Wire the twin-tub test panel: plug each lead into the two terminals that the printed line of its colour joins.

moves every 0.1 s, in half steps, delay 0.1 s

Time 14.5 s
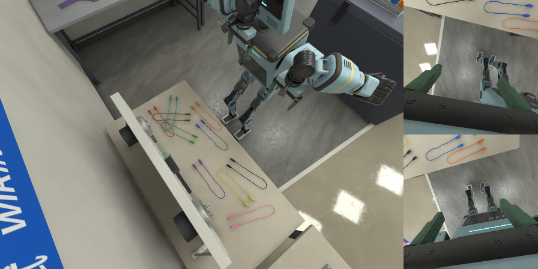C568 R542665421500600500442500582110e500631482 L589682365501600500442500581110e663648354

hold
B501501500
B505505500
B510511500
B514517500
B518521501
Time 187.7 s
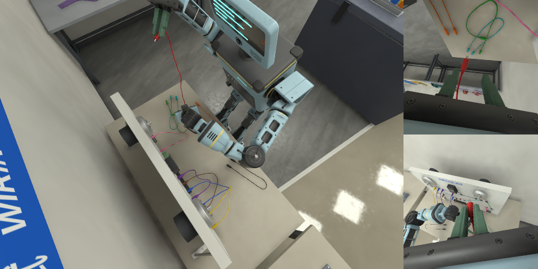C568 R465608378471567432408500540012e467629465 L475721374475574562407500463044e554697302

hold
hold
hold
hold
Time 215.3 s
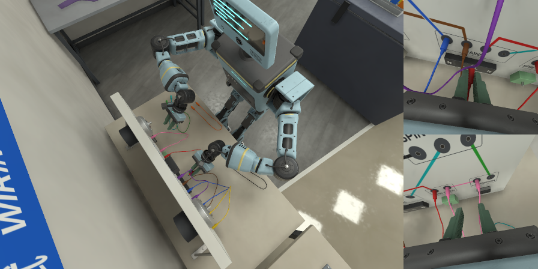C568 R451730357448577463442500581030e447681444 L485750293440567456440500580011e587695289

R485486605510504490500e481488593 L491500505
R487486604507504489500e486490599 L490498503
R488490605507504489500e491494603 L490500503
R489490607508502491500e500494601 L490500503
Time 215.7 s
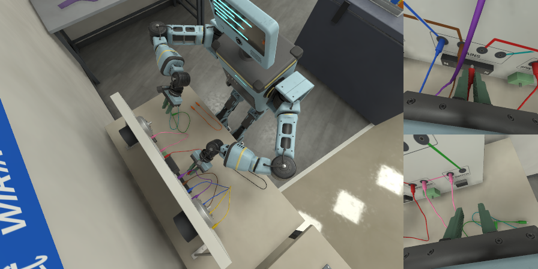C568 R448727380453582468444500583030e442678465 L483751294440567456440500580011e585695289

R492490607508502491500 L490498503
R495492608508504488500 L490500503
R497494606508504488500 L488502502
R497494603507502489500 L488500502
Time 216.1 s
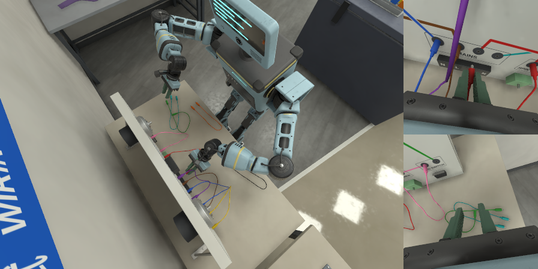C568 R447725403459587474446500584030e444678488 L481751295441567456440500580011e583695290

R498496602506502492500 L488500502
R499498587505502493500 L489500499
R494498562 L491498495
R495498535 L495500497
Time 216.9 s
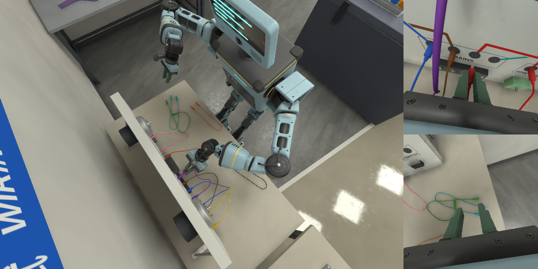C568 R446724427464590477447500585030e454682515 L478751295440567456440500580011e580695290

hold
hold
hold
L488500492500500497500
L476502483503500495500
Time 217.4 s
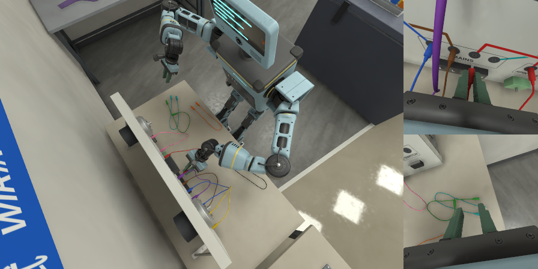C568 R446724427464590477447500585030e454682515 L478750295440567456440500580011e580695290

L475500485
L481500487e485492504
L485500489
L485500489
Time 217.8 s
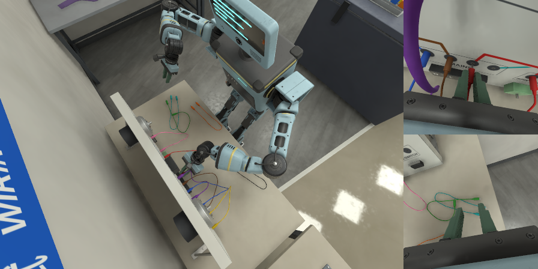C568 R446724427464590477447500585030e454682515 L473751291442569457440500580011e575694292

L483500486
L478500482
L480500482
hold
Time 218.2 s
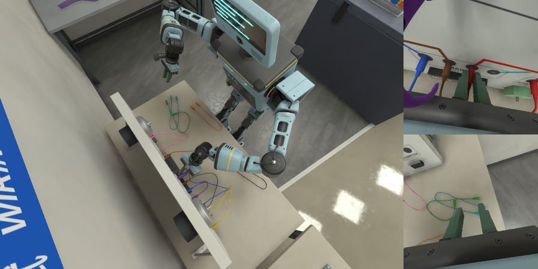C568 R447723427464590477447500585030e454682515 L471751290443570457440500580011e574694292

hold
hold
L495500494
L503500500
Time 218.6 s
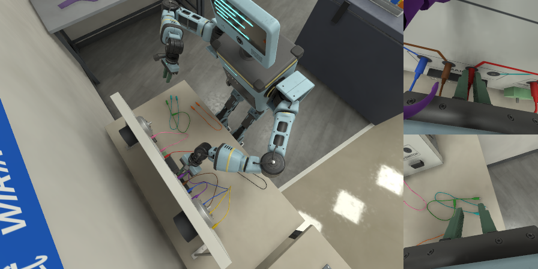C568 R447724427464590477447500585030e454682515 L471751290443570457440500580011e574694292

L504500502
hold
hold
L501498502
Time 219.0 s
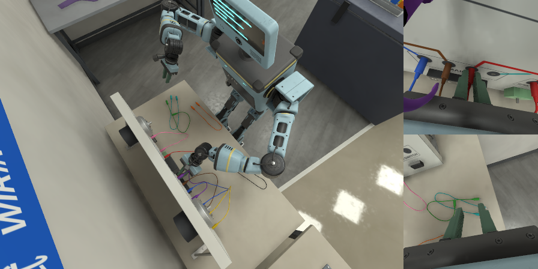C568 R446724427464590477447500585030e454682515 L471751290442569457440500580011e575695292

hold
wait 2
L503498500500500500519
hold
hold
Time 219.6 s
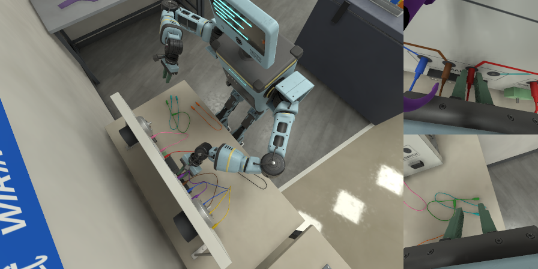C568 R446724427464590477447500585030e454682515 L471751290442569457440500580023e575695292

hold
L507494505
L524476517
L540454527502500499500
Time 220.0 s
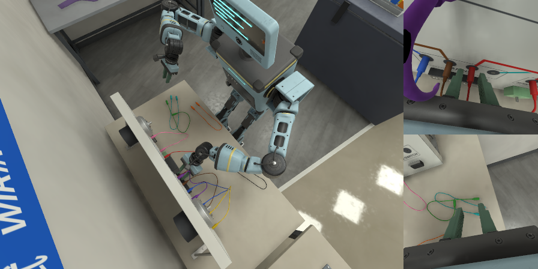C568 R446724427464590477447500585030e454682515 L472749291442569457440500580030e575694292

L555438532502498496500
L563430536503498495500e545458489
L569430534506498492500e545454492
L573432533508498491500e547458495
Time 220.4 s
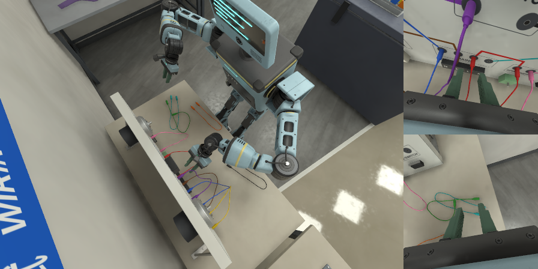C568 R446724427464590477447500585030e454682515 L485735298444571458439500580030e584688289

L578438532508496488500e550462495
L584442530508496488500
L590454527511496485500
L595464528513496484500
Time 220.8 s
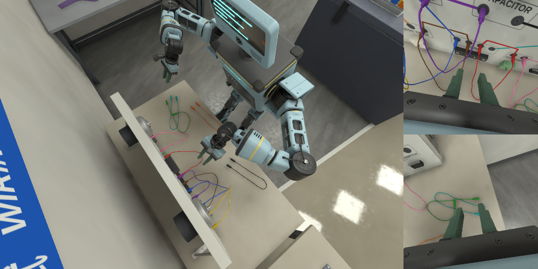C568 R446724427464590477447500585030e454682515 L502722304451578461437500578030e595680288

L601480526513496484500
L603498519514494483500e570494507
L600518511514494483500
L589528505513496484500
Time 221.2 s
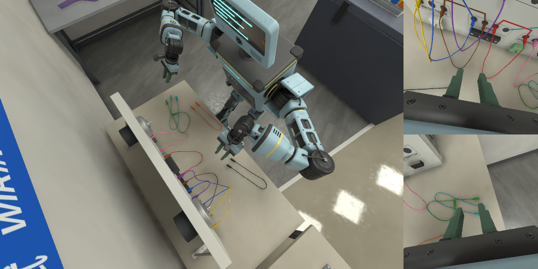C568 R446724427464590477447500585030e454682515 L524719309462587468434499576030e610677289

L563528495508498488500
L536518491
L515508493
hold
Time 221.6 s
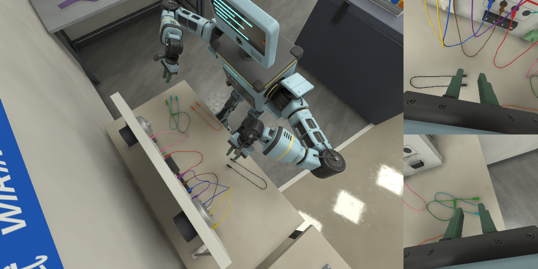C568 R446724427464590477447500585030e454682515 L536724308468590471434500575030e623681291

hold
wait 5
B501499500
B503494500
L497502500 B505486500
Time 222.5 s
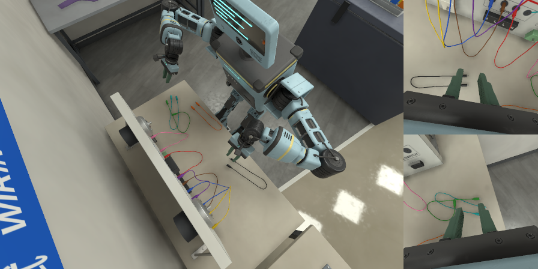C568 R446724427464590477447500585030e453682515 L536724308468590471434500575030e623681291

B507478500
B509473500
B511470500
B511470500
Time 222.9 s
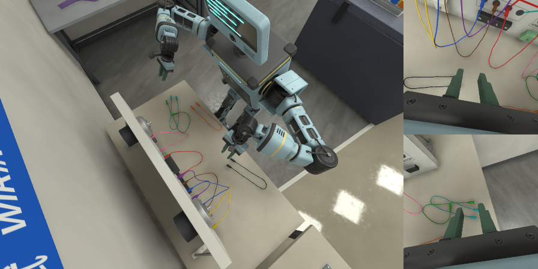C568 R439724432464590477447500585030e446682520 L528724313468590471434500575030e615681296

B510472501
B508477501
B506484500
B503492500
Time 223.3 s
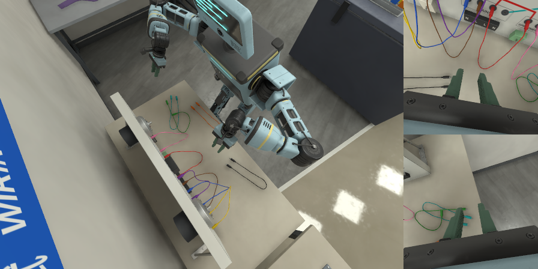C568 R427724439464590477447500585030e435682527 L517724320468590471433501575030e605681303

L505500496
hold
hold
hold
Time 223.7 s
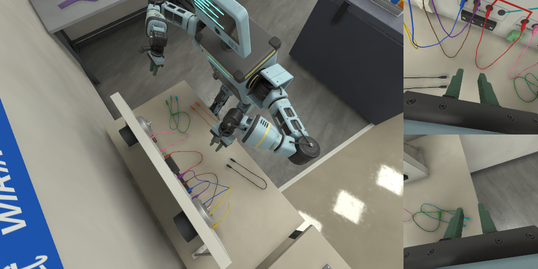C568 R426724440464590477447500585030e433682528 L516724321468590471433500575030e603681304

hold
hold
hold
L480498511500506500500
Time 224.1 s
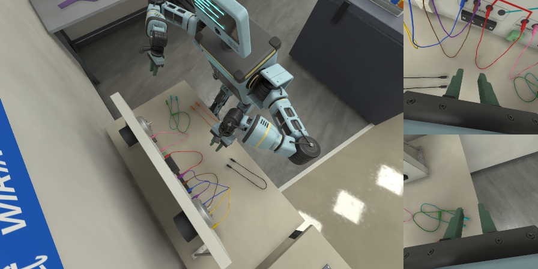C568 R426724440464590477447500585030e433682528 L516724321468590471433500575030e603681304

L458498524498512501500
L444502533497522503500
L440506537498530504500
L439508539498536504500
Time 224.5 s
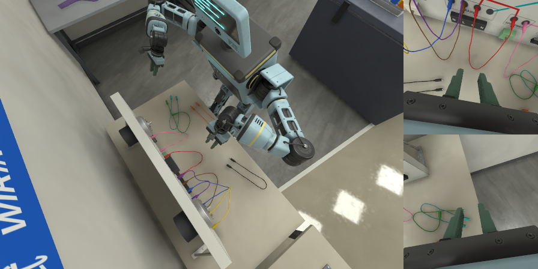C568 R426724440464590477447500585030e433682528 L508724326465590474441501581030e595680303

L440510544498536504500e445496496
L438512548498536504500e445496496
L438514548497536505500e446500497
L440516549499536506500
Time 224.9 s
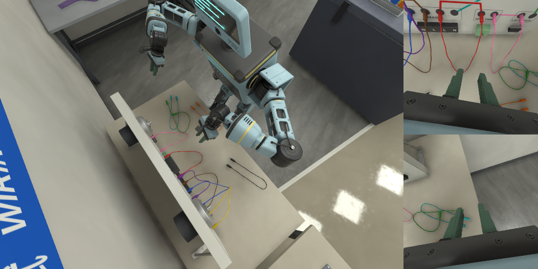C568 R426724440464590477447500585030e433682528 L495726336456588483465500594030e582679302

L442514553499536506500
L443516554499536506500
L443518557499536506500
L446518557501534504500e441510510
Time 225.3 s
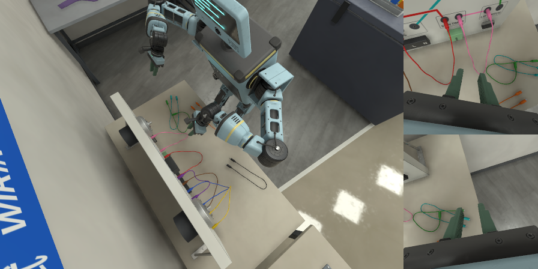C568 R426724440464590477447500585030e433682528 L482730347450587495492501600030e570681302

L447518559501534504500e442508511
L449520557502536506500e445512514
L450520559502536506500e447514515
L454522561501534504500
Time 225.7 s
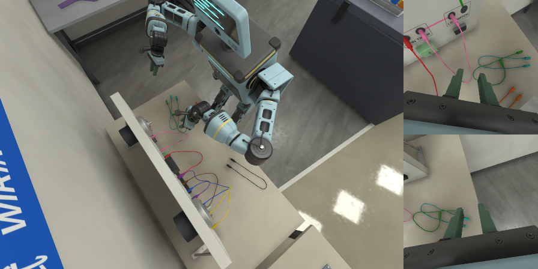C568 R426724440464590477447500585030e433682528 L470734360448585510519500598030e557684304

L454522564501536504500
L455524562502536506500
L458524563502534506500
L460526564503534503500e446518529
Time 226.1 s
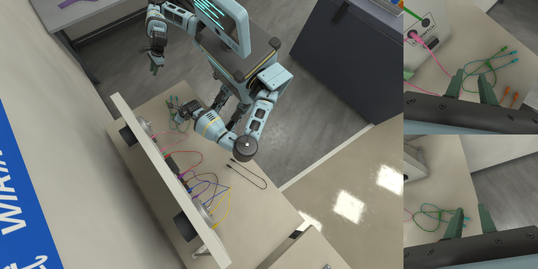C568 R426724440464590477447500585030e433682528 L459739374450583525545500589030e544688309

L461526566503536503500e447518533
L462526564504536505500e450524533
L465530565504534505500e451530535
L468532565504534505500e452534539
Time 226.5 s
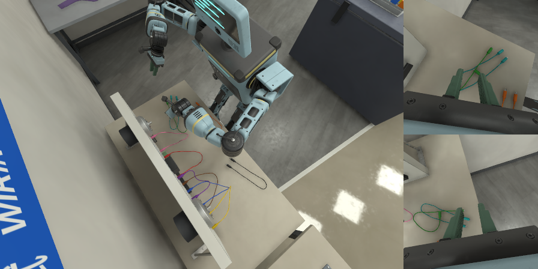C568 R426724440464590477447500585030e433682528 L451745389456581540567500574030e533693316

L469530567504536505500
L474536566504536502500
L477542563504534502500
L479546559503530503500
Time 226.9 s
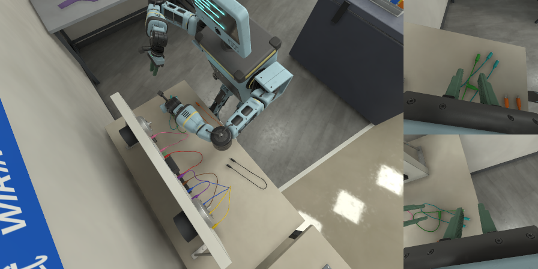C568 R426724440464590477447500585030e433682528 L444753403467578553585500553030e522701326

L482550554503524503500
L488548539501514502500
L492540519e489520522
L497524505e496506508
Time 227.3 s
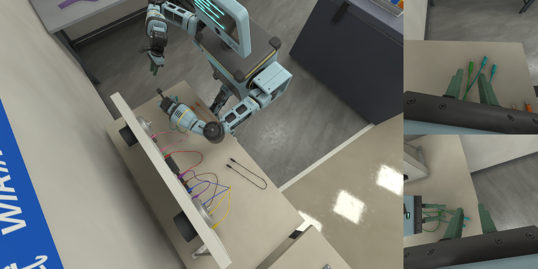C568 R426724440464590477447500585030e433682528 L440763415476577559593500537030e515711337

hold
hold
hold
hold
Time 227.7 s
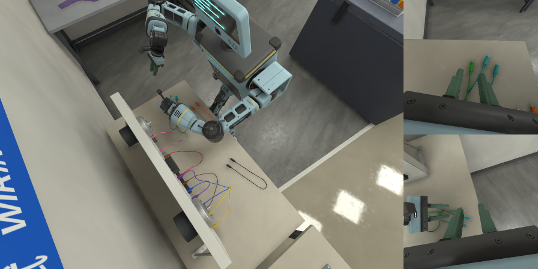C568 R426724440464590477447500585030e433682528 L440766416476577559593500537030e515712338

L500500500
hold
L501500502
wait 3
L492518522511498504497
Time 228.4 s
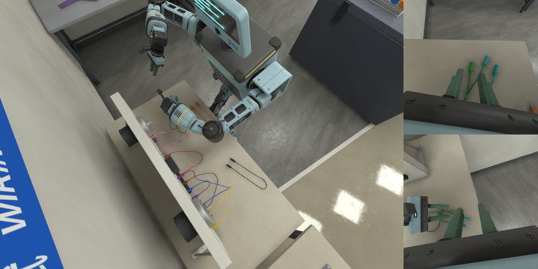C568 R426724440464590477447500585030e433682528 L440766416476577559593500537030e515712338

L484538544519498508500
L484558544518498509500
L487566531514498507500
L494560518
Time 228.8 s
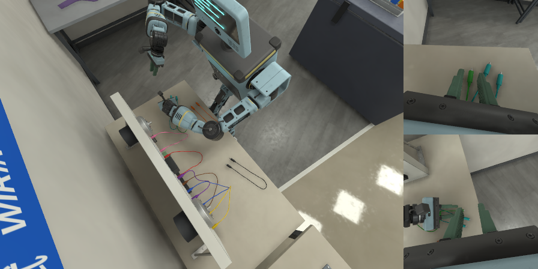C568 R426724440464590477447500585030e433682528 L437776424472569567592500538027e515721343

L498542507501498502500e501520517
L498522501
hold
hold
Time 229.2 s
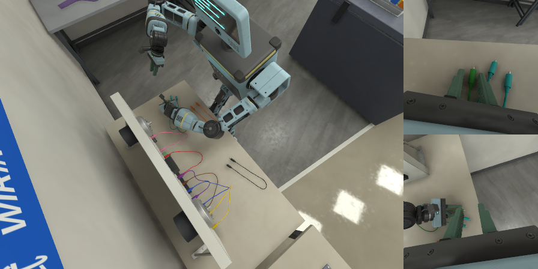C568 R426724440464590477447500585030e433682528 L437783425471567568592500539027e516728348

L500504500500500500473
hold
hold
hold
hold
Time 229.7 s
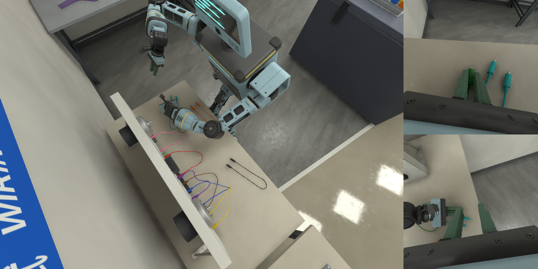C568 R426724440464590477447500585030e433682528 L437783425471566569592500539011e516728348

hold
R499498498500500500504 L500476500
R496498498500500500507 L503444500499498498500
R493496495 L507416502499492498500
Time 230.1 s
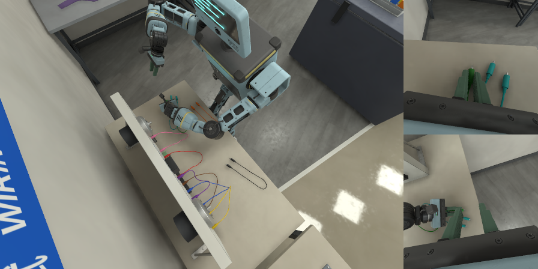C568 R426724440464590477447500585037e433682528 L437780425470567568592500539011e516727347

R494498492502502499504 L513408503500484500500e496432457
R492502496503506495500 L514410501500476500500
R491504502504510492503 L516418500500468500500
R488506505505512491500 L516428500502464499500
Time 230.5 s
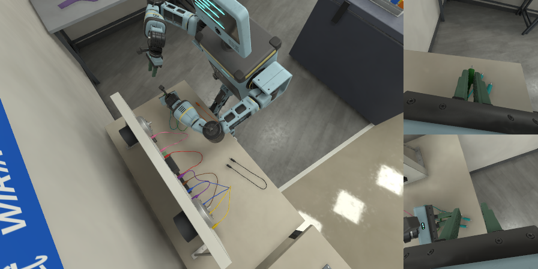C568 R424724439466592480449500586044e432681526 L439760425461567563585501553011e515713338

R490506503507512489500 L514430499502464499500
R491508502507514489500 L512434495502464499500
R491508502505514488500 L511436494500464500500
R493510504505514488500 L511438494500462500500
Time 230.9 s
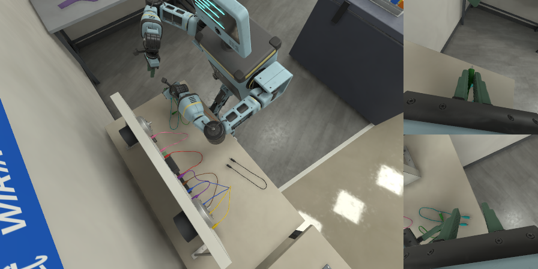C568 R422725439472595487458500591044e431681523 L443745425445567550568500573011e516704334

R494510502505516488500 L509438492500462500500
R496510501504516486500 L510440490500464500500
R496510498506516485500 L510442490500464500500
R497512497506516485500 L510442490500464500500
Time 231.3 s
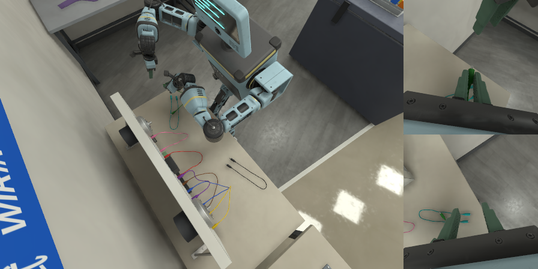C568 R420727440481598493469500595044e429681520 L445731423433567533545500589011e514701335

R499514496504518483500 L510442487500464500500e481460518
R502516496505520481500 L509440485500464500500
R503516495504522479500 L507438484500464500500
R505518491502526477500 L506434479500464500500
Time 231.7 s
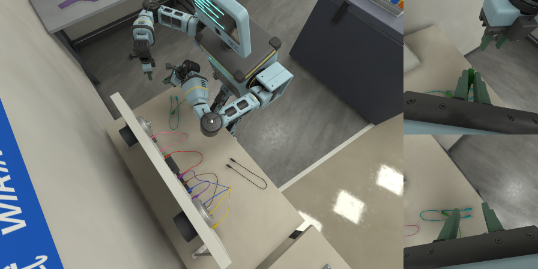C568 R420731439496600499486500599044e427682516 L447716419426567511515500599011e509691340

R508522488503528475500 L505430478500464500500
R512522483501526473500 L501422473500468500500e491442523
R512522480498528473500 L499414470500472500500
R515522477497528474500e495508488 L495406465500484500500
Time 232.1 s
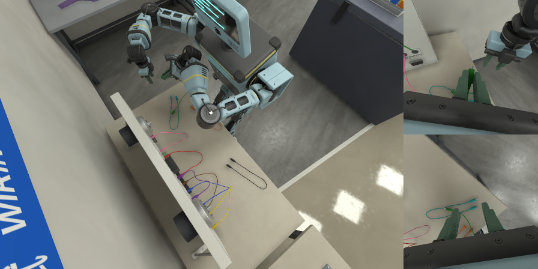C568 R423736435516599499507500600044e425685512 L447699413426567493490500600011e508679345

R518524475497528474500e495510488 L492402465
R518522472495528475500e497514490 L488402463
R519522469494526474500 L484402464
R519524466491526474500 L481402467
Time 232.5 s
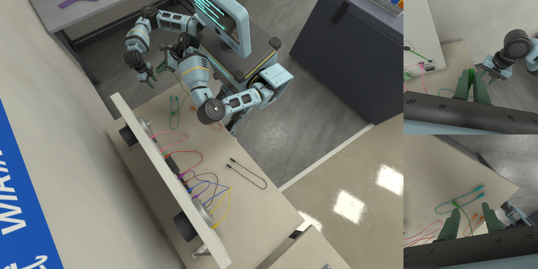C568 R426740430532594492526500597044e425687510 L445679406426567491488500599011e510671343

R521526465490528475500 L479402468
R522526464488528476500 L483404476
R522526461488528476500 L490410485
R523526458487528477500 L498422494
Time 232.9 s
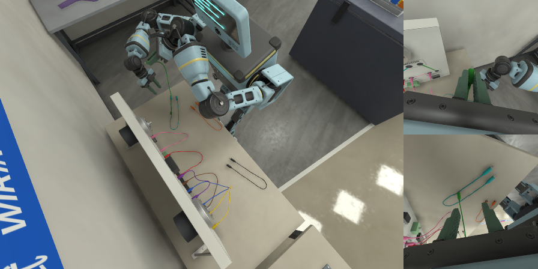C568 R431746422546585476545500589044e425692509 L441658400426567492488500599011e512660345

R524528457488526479500 L499434498e512456518
R528530462489520483500 L498448501
R530528467491514489500 L500458500
R526520478e499506493 L500472500
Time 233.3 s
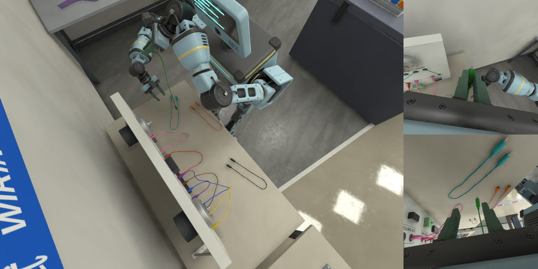C568 R436752413553575461560500580044e425698509 L441645400426567491488500599011e515651349

R520514486499502498500 L500484500
R509506492
hold
R500500500
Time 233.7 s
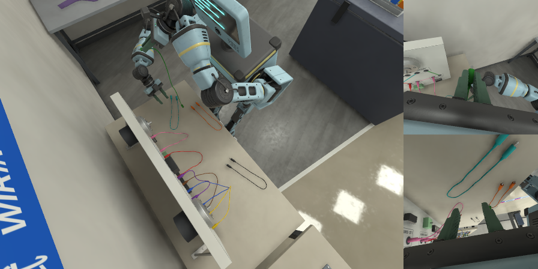C568 R440755410553574459562500579044e425699507 L441642400426567491488500599011e515649351

hold
hold
hold
hold
